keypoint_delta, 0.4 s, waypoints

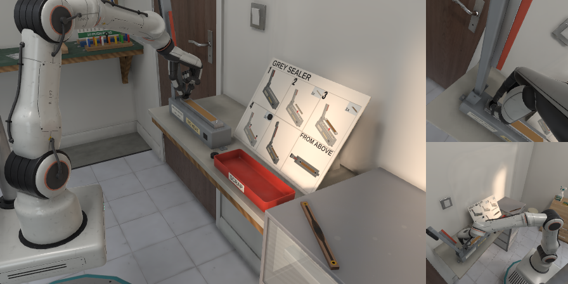R -107 481 1323, 0 100 3, 84 -2 55, 0, tips 20 52 174, 23 81 177, 9 62 95, -14 58 84, -30 58 76. Base. Camera 592, 0 47 88, 100 0 0

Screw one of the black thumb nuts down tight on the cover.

R499506500498499502502500493t504522492i504476490m500500496r499502496l500501497 B500500500
